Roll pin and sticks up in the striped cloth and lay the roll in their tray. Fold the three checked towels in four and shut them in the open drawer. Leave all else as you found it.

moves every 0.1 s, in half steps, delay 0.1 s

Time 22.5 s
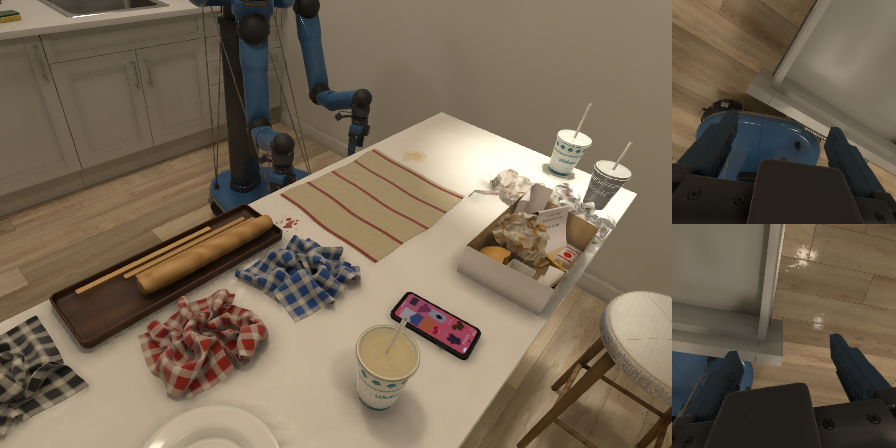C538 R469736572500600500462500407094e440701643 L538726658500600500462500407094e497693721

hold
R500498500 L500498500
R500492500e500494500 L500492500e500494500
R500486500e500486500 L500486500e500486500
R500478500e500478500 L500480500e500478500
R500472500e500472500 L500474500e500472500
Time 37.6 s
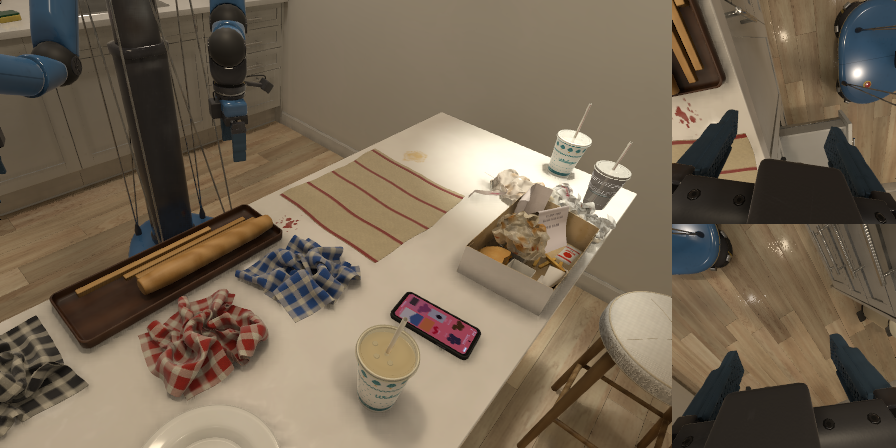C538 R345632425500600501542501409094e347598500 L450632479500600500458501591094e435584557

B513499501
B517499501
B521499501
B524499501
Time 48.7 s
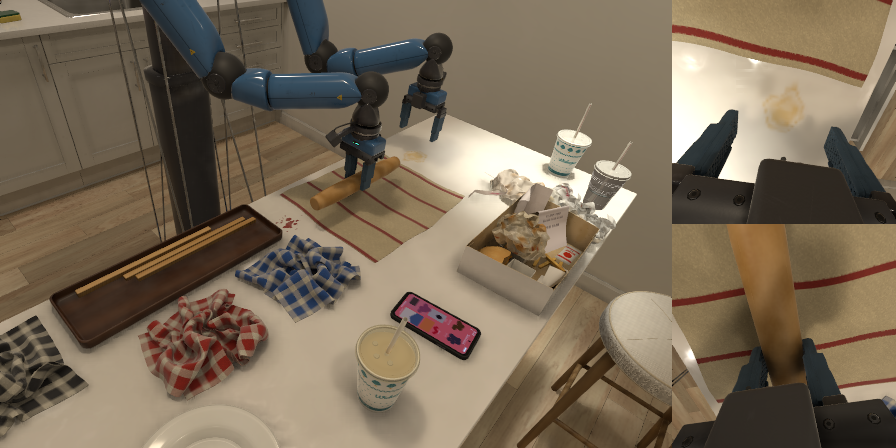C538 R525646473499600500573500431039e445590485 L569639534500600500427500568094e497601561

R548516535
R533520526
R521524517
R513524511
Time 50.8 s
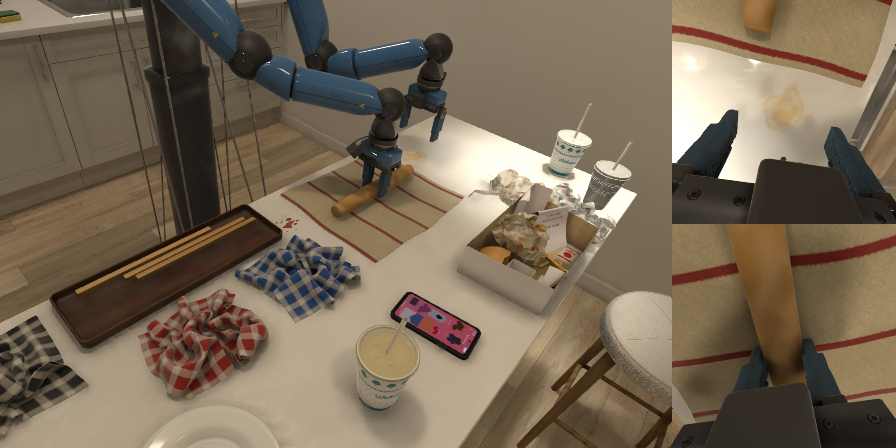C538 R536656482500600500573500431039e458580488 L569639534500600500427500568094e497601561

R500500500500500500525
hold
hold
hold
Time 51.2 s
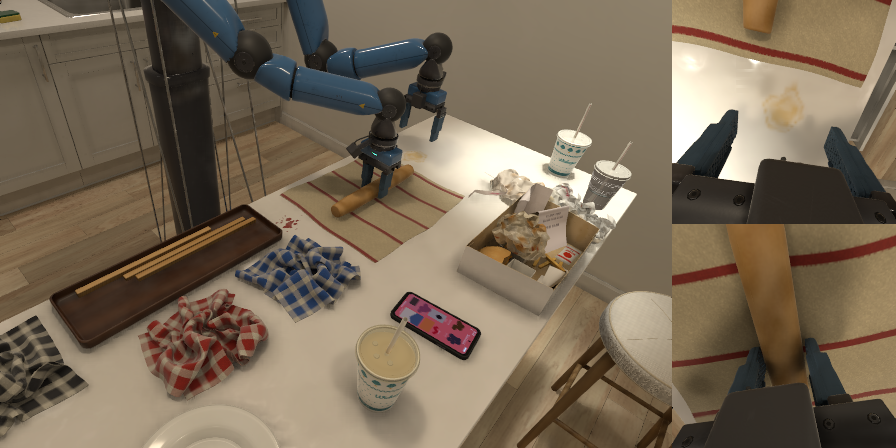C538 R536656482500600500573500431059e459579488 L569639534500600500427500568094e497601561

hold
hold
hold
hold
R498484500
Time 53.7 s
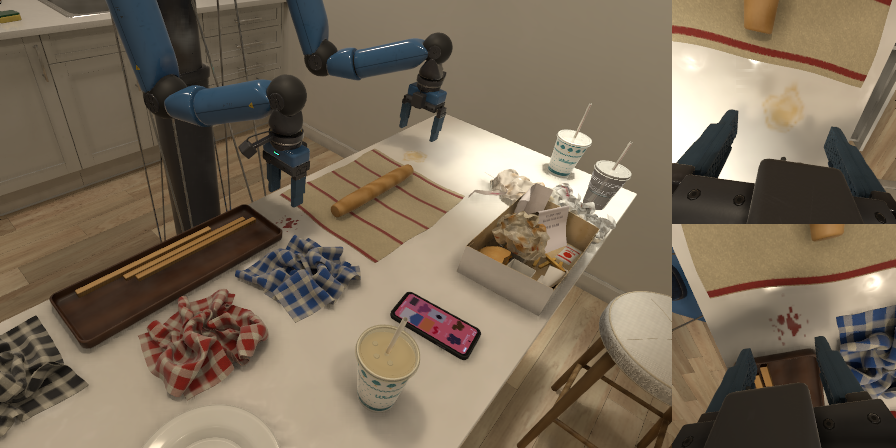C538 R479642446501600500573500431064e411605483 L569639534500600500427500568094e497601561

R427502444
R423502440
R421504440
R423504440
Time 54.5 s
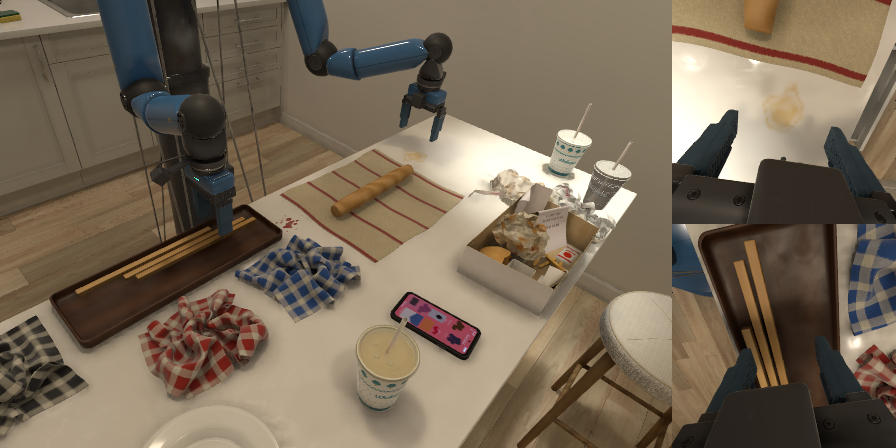C538 R445644420501600500573500431064e400606483 L569639534500600500427500568094e497601561

R435510445
R441510451
R449510455
R460510462
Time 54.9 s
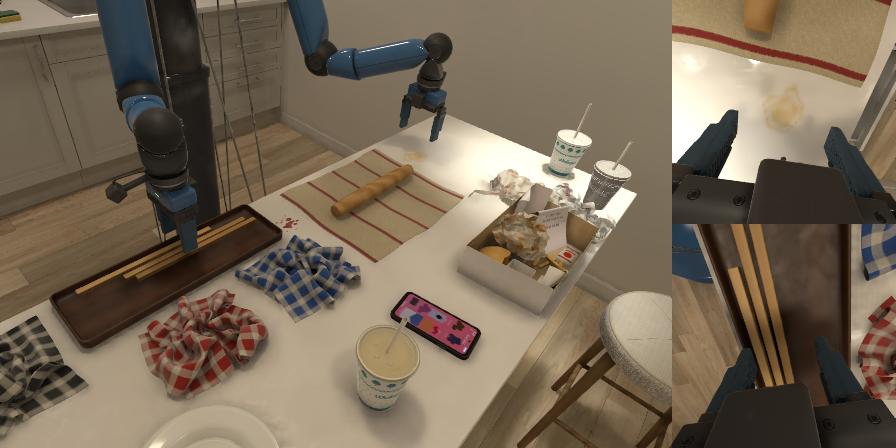C538 R433646410501600500573500431064e399606481 L569639534500600500427500568094e497601561

R466514470
R475520477
R483524483
R489526489
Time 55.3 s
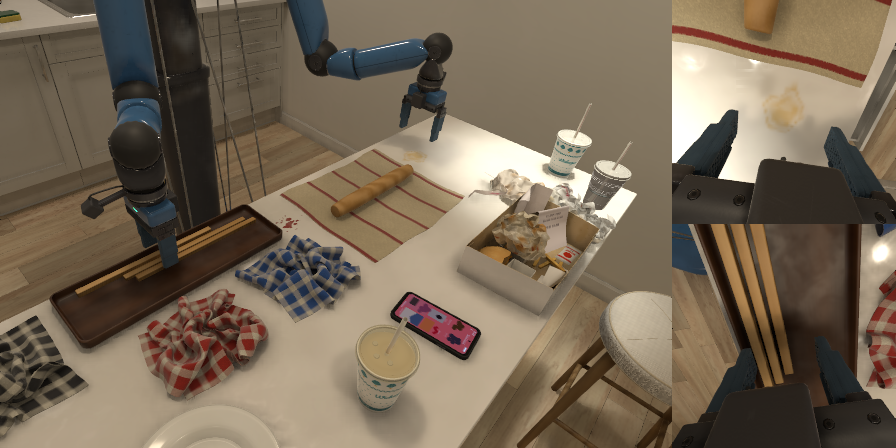C538 R426651404500600500573500431064e399605478 L569639534500600500427500568094e497601561

R496522494
R498512498
hold
hold
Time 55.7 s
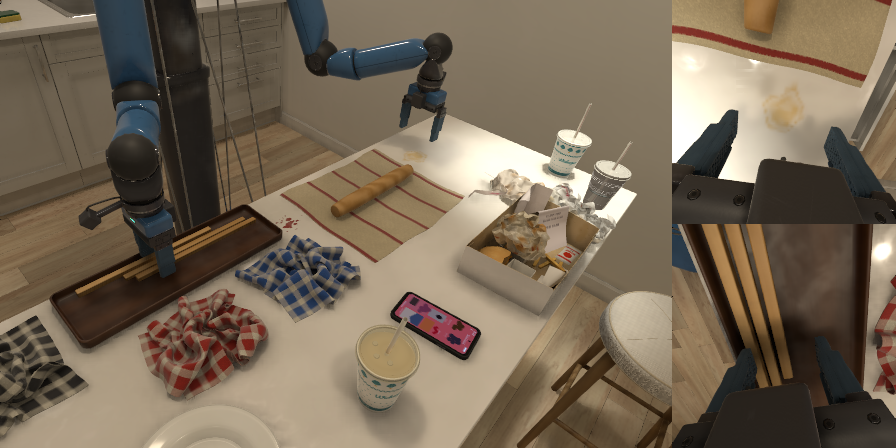C538 R425654403500600500573500431064e399605478 L569639534500600500427500568094e497601561

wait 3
R502502498
R504506498
R502508498
R500508500
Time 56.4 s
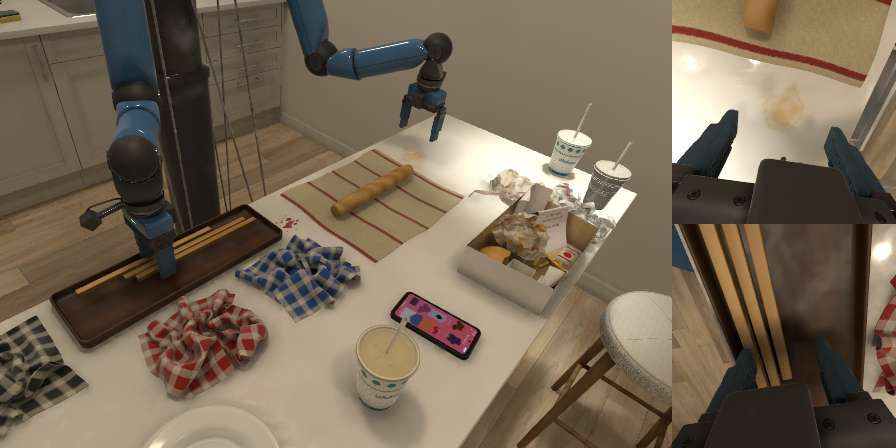C538 R426655402500600500573500431064e399605477 L569639534500600500427500568094e497601561

R500506500
R500504500
R500504500
R500506500
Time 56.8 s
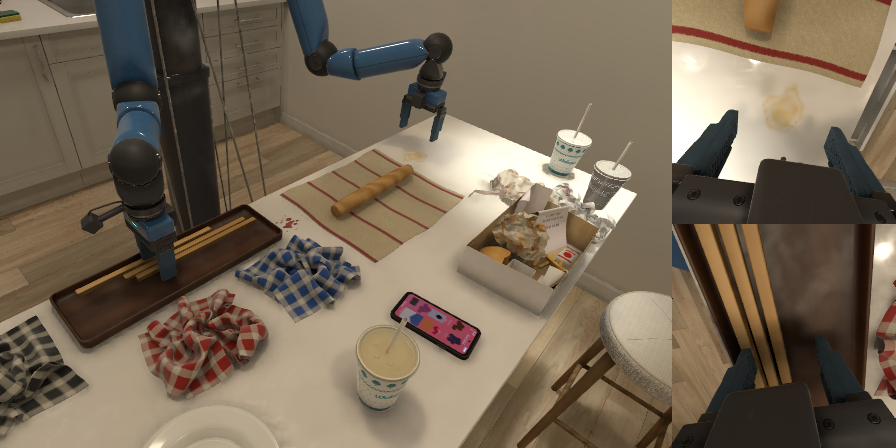C538 R426656402500600500573500431064e399605477 L569638534500600500427500568094e497601561

R500500500
hold
hold
hold
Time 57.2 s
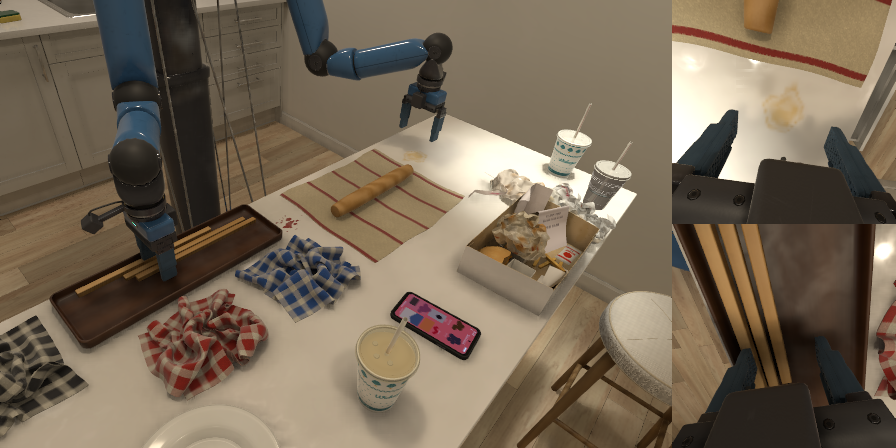C538 R426656402500600500573500431064e399605477 L569639534500600500427500568094e497601561

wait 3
R500502500
R500504500
hold
hold
R508504508
R517504515
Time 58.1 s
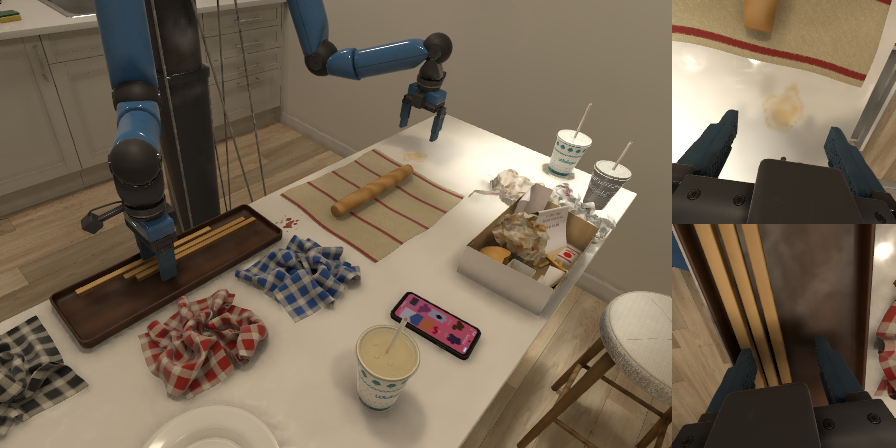C538 R426656402500600500573500431064e399605477 L569639534500600500427500568094e497601561

R525504523
R530504530
R534504534
R534504534
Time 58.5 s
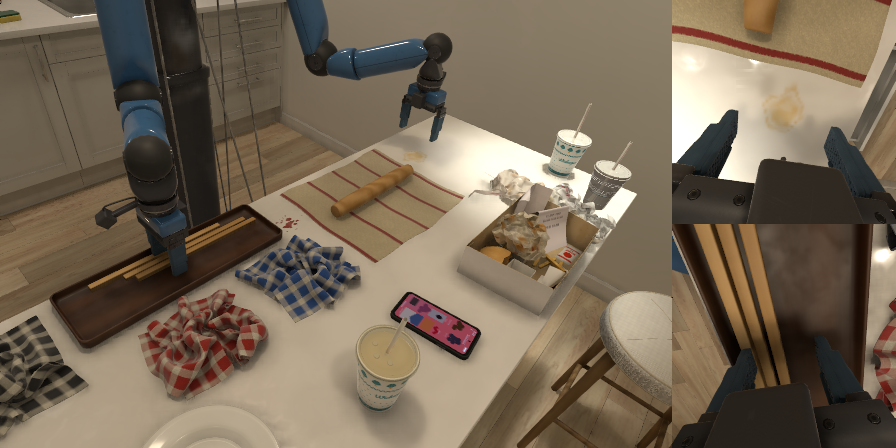C538 R432656408500600500573500431064e399606481 L569639534500600500427500568094e497601561

R532506534
R532504532
R531504526
R527506519
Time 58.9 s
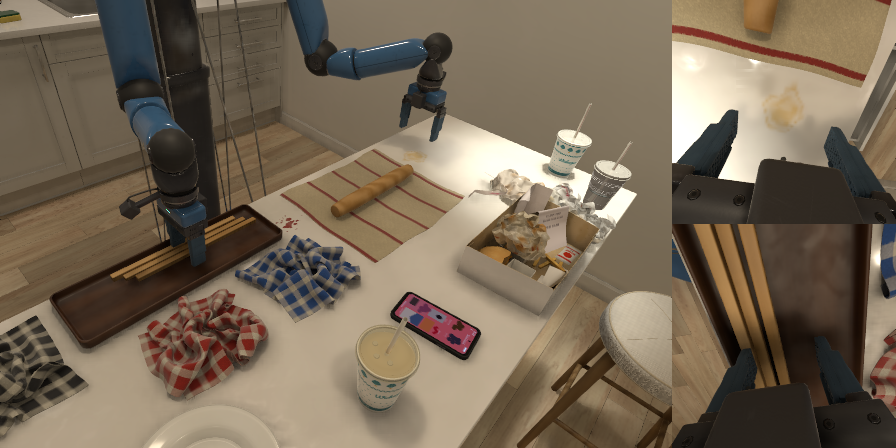C538 R439656415500600500573500432064e399606483 L569638534500600500427500568094e497601561

R523506509
R518504499
R514504493
R510506491
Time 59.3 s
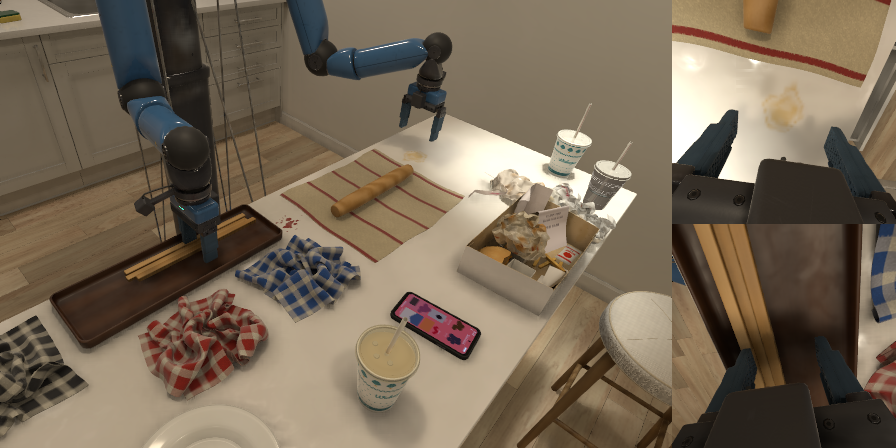C538 R443656416499600500573500431064e400606482 L569638534500600500427500568094e497601561

hold
R504506496
hold
hold
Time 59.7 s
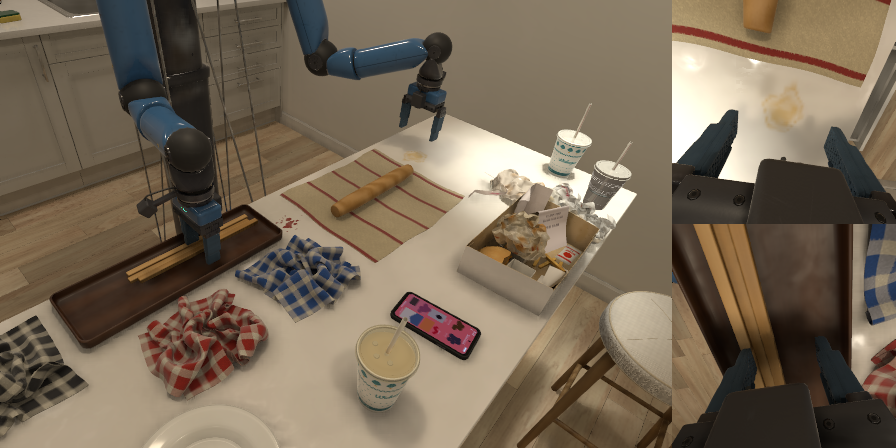C538 R444656415499600500573501431065e401606481 L569638534500600500427500568094e497601561

R502494498
R502488498498500498481
R498490502
R490492509
R485494515
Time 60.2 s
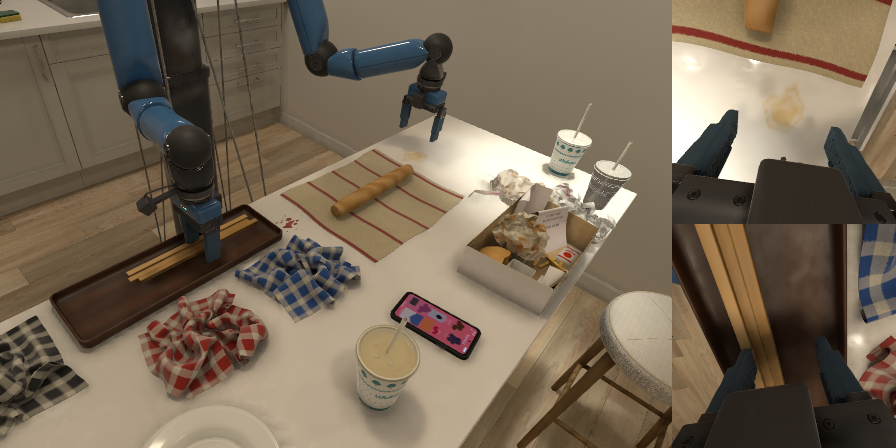C538 R443654415500600500573500431064e400606483 L569639534500600500427500568094e497601561

R481498517
R483502515
R489504511
R494506506
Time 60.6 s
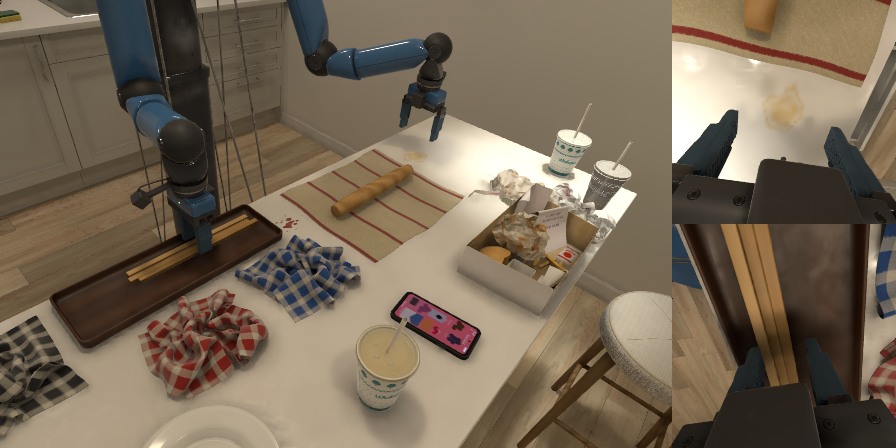C538 R440654419500600499573499431046e398607486 L569638534500600500427500568094e497601561

R498506502
hold
R500500500
hold
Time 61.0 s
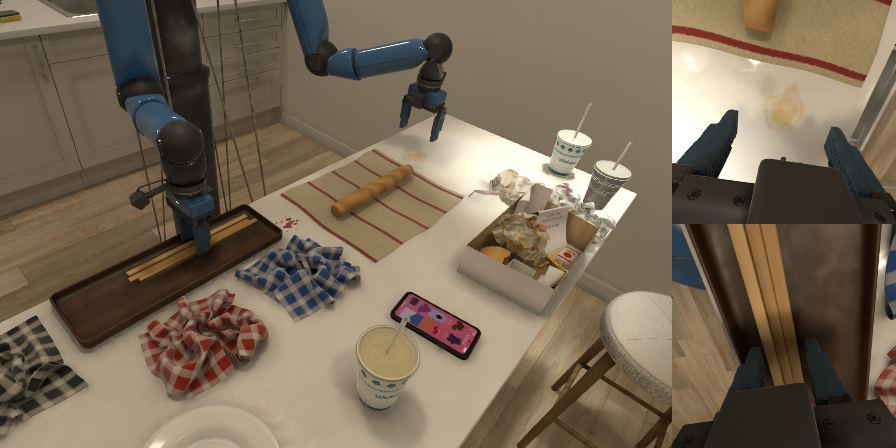C538 R439655419500600500573500431046e397607487 L569639534500600500427500568094e497601561

hold
R500502500
R498506500
R498508502
R498508502
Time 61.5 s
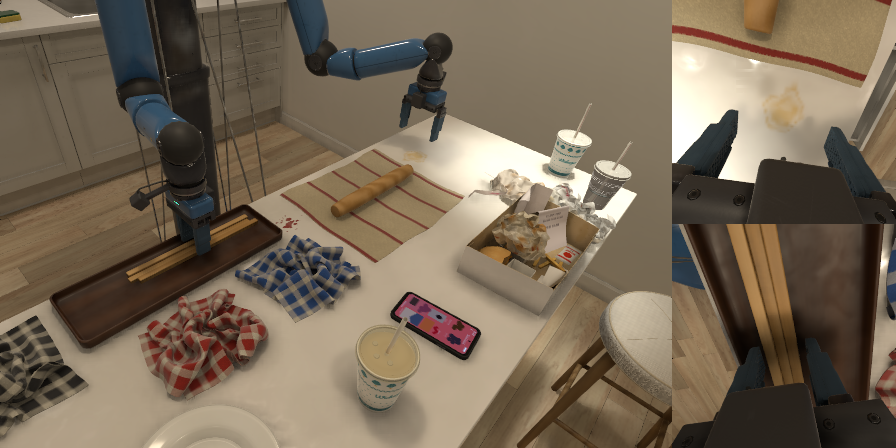C538 R439656419500600500573500431046e397607487 L569639534500600500427500568094e497601561

R498506500
R500506500
R500506500
R500506500
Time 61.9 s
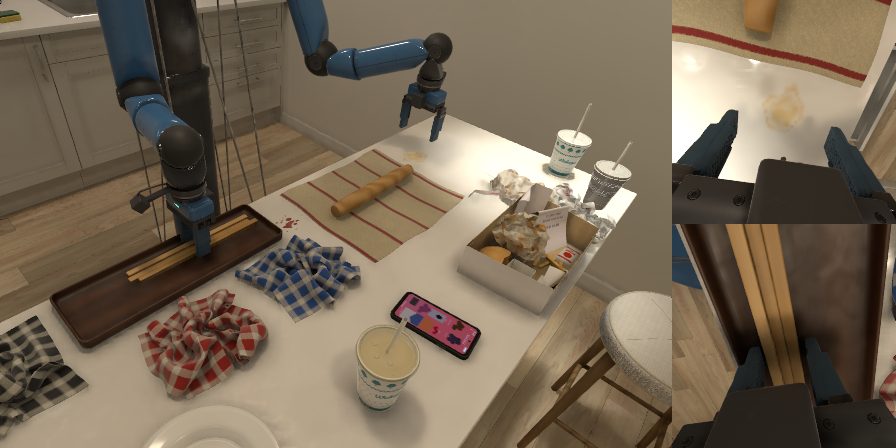C538 R439657419500600500573500431046e397607487 L569639534500600500427500568094e497601561

R500504500
R500504500
hold
hold
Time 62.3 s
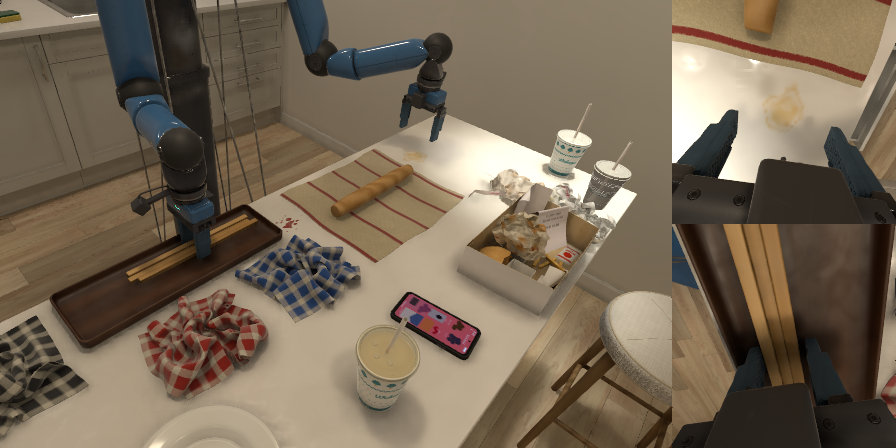C538 R439658419500600500573500431046e397607487 L569639534500600500427500568094e497601561

hold
R500500500500500500495
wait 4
R500498502500500500495
hold
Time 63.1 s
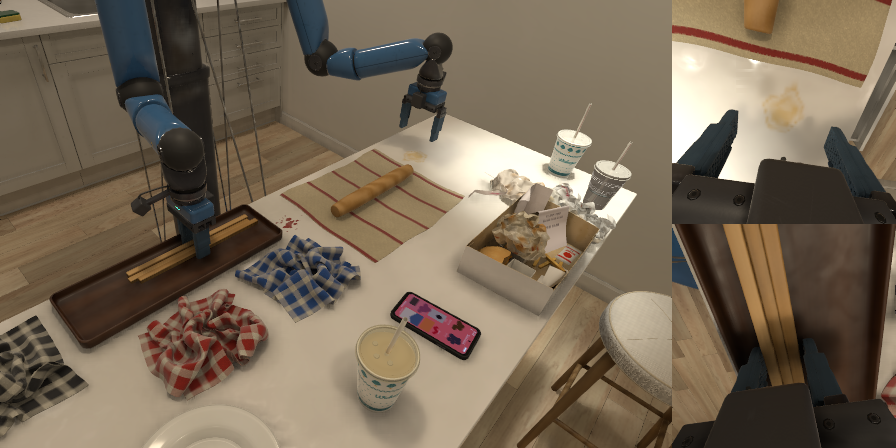C538 R439658419500600500573500431036e397607487 L569639534500600500427500568094e497601561

R498500500500500500495
hold
R500500500500500500495
hold
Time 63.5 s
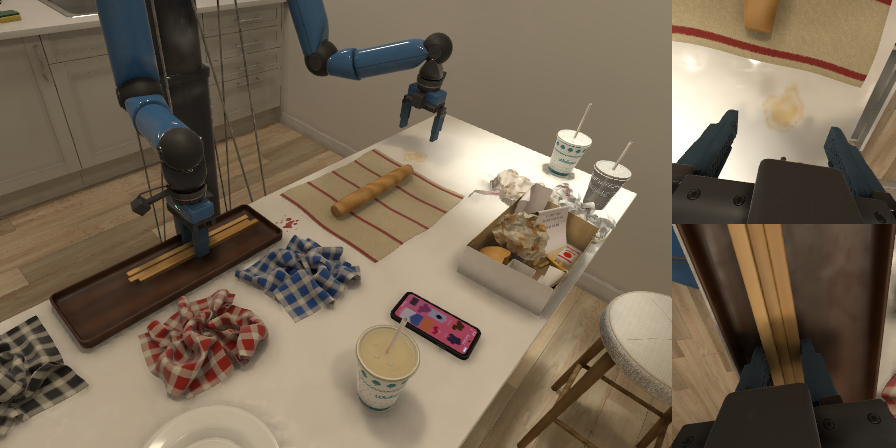C538 R439658419500600500573500431035e397607487 L569639534500600500427500568094e497601561

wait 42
R500496500
R500490500
R500484500
R502480502
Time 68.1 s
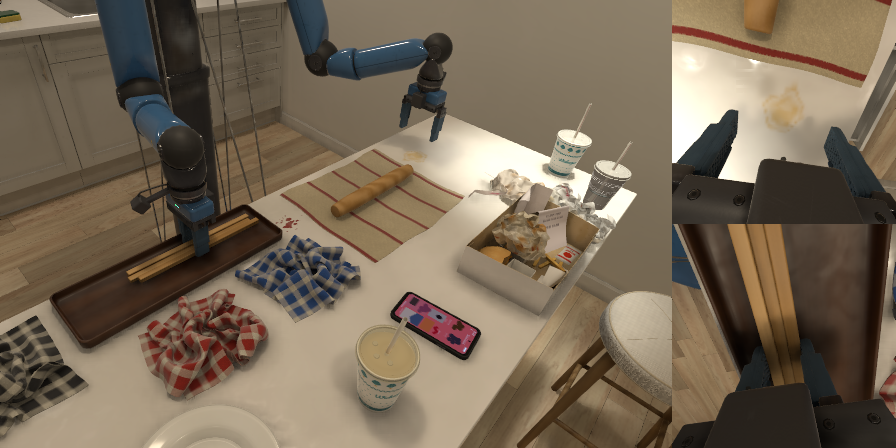C538 R439657419500600500573500431035e397607487 L569639534500600500427500568094e497601561

R506476502
R510474503
R519474509
R525472515
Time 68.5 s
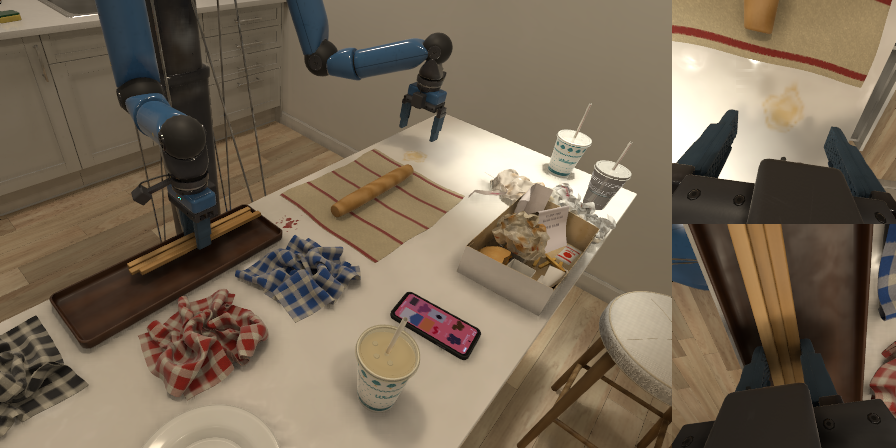C538 R442651420500600499573500431035e398607486 L569639534500600500427500568094e497601561

R525476515
R521482511
R512492507
hold
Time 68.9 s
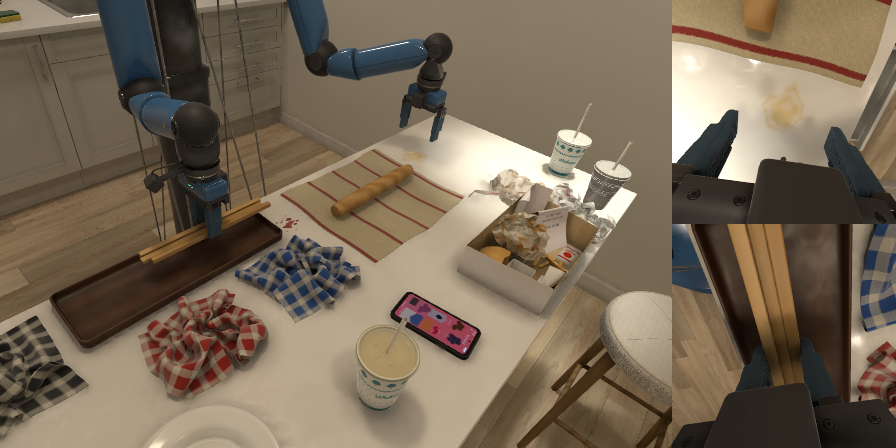C538 R446647423500600499573500431035e399606485 L569639534500600500427500568094e497601561

hold
hold
R498498500
hold
hold
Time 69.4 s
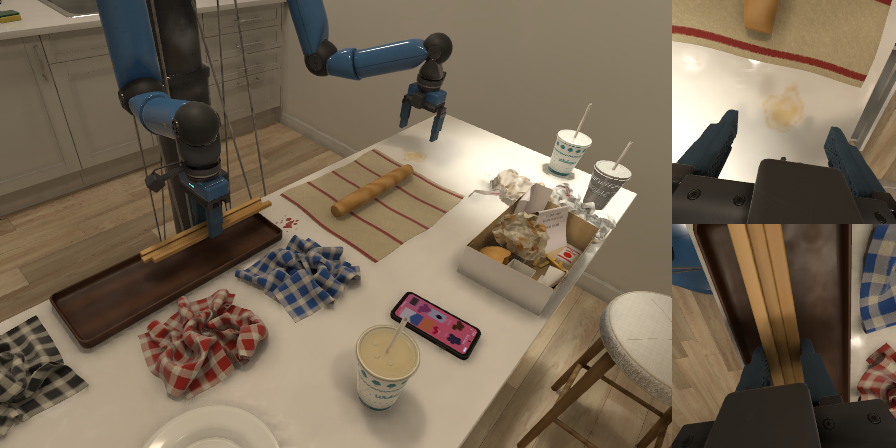C538 R446647423500600500573500431035e399606485 L569639534500600500427500568094e497601561

R500500500
hold
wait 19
R513498511
R527498523
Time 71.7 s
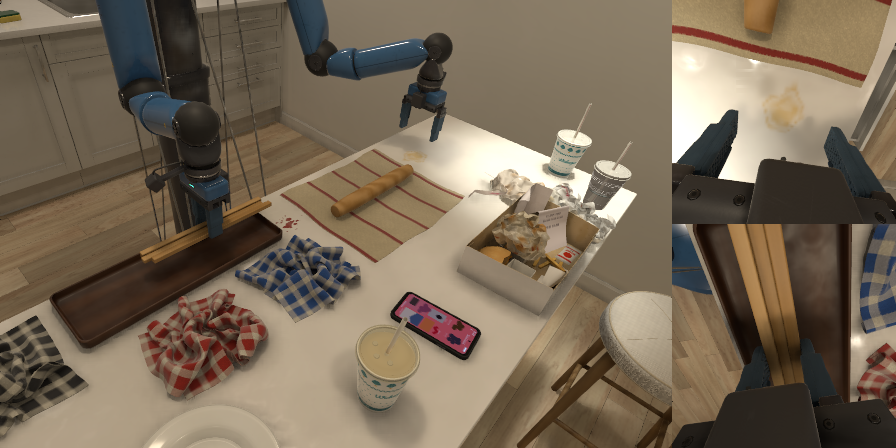C538 R447647424500600500573500431035e399606486 L569639534500600500427500568094e497601561

R542496536
R555496547
R559496551
R559498551
